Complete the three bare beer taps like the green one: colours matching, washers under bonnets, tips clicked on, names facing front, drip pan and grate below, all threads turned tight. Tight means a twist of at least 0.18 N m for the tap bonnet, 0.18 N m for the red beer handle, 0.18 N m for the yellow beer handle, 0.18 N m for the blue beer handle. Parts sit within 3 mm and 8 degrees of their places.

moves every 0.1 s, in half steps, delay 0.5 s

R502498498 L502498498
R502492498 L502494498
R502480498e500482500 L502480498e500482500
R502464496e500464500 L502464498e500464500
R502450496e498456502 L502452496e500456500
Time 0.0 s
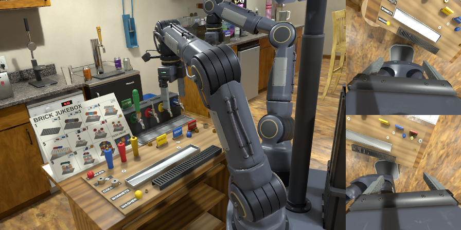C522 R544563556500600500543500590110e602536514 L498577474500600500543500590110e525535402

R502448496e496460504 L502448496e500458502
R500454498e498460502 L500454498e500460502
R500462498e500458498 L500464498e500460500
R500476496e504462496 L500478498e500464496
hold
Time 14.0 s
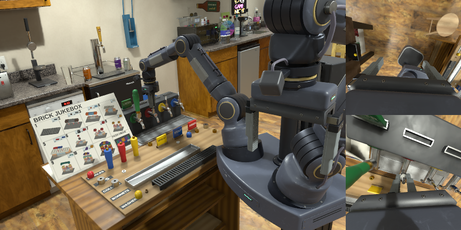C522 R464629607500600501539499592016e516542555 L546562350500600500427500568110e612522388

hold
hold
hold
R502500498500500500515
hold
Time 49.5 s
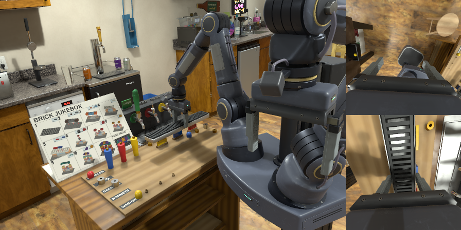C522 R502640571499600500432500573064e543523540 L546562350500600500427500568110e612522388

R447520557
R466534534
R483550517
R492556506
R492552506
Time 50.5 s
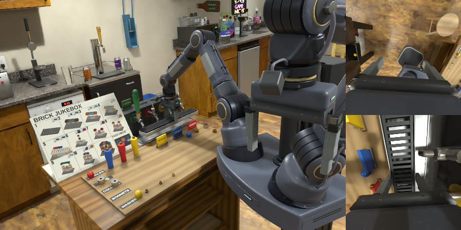C522 R488653603500600500432500573064e531543565 L546562350500600500427500568110e612522388

R485500517
R492498508
hold
hold
R502494500
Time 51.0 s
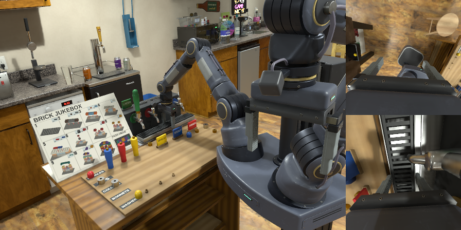C522 R482660609500600500432500573064e527551570 L546562350500600500427500568110e612522388

R502494500
R502494500500500502500
R502496500506500506500
R502496502513500509500
R504498500510500507500
R504498500504500502500
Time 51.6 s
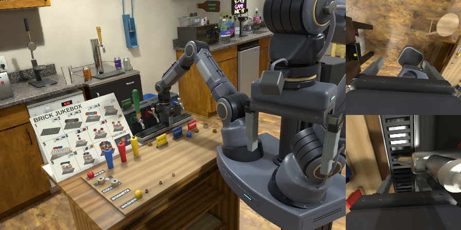C522 R481661611500600500432500573064e526552571 L546562350500600500427500568110e612522388

R504500496
R502500492
R502500492498498496500
R502502496494498492500
R502502500492500492500
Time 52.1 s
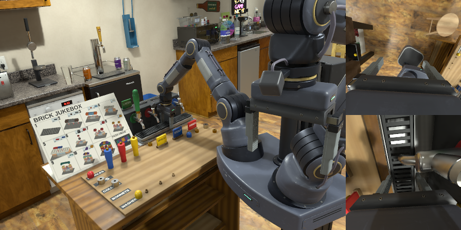C522 R481661611494600506432492573064e528550570 L546562350500600500427500568110e612522388

R502502502494502494500
R502502502
R502504502
hold
hold
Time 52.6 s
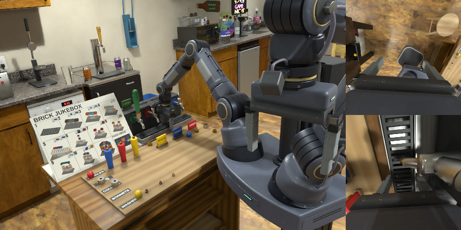C522 R481662610498600502431497573064e527551570 L546562350500600500427500568110e612522388

hold
R502494500
R502484500
R500482500
hold
hold
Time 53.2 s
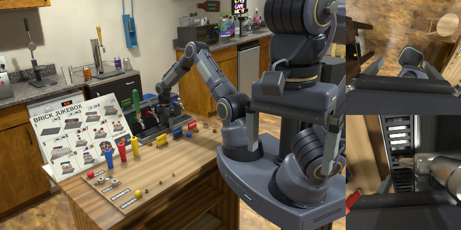C522 R481663610499600500432500573064e526553571 L546562350500600500427500568110e612522388

hold
hold
hold
R502494498
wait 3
R502496502504500504500
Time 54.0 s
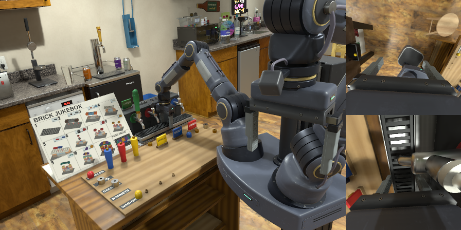C522 R481661611500600500432500573064e526552571 L546562350500600500427500568110e612522388

R504496506510498507500
R506496508510498507500
R506498504506500506500
R504498500
R502498494500500500500
R501498490498500498500
R502500494494500498500
R502502498492500496500
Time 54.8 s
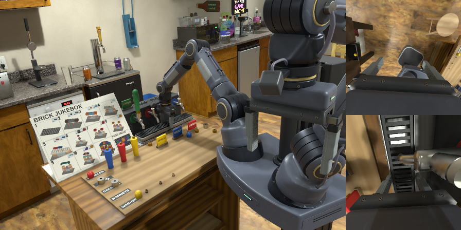C522 R481661612496600505431493572064e527550570 L546562350500600500427500568110e612522388

R502502500492498494500
R500502500494498496500
R500502500
R500502502
hold
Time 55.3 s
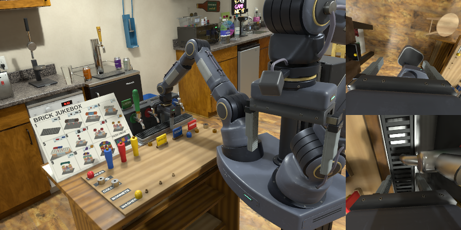C522 R481662611497600504432495573064e527551570 L546562350500600500427500568110e612522388

hold
R502502500498500500515
hold
hold
hold
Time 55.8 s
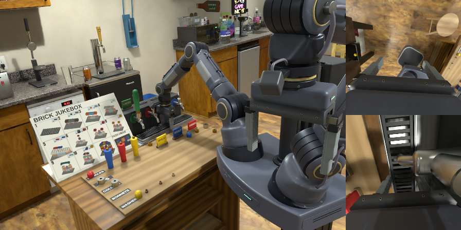C522 R481663611500600501431499573064e526554572 L546562350500600500427500568110e612522388

hold
hold
hold
hold
R504468496
